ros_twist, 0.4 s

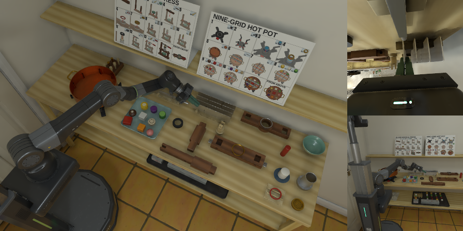R 750 -530 59, -1 -85 -53, 100 -1 0, 2. Base. Camera -99 -805 1336, 48 24 -85, 45 -89 0

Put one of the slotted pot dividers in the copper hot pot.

twist: {linear: {x: -0.062, y: 0.000, z: 0.000}, angular: {x: 0.00, y: 0.00, z: 0.00}}
gripper: {position: 0.000}
cmd_vel: {linear: {x: 0.000, y: 0.000}, angular: {z: 0.000}}
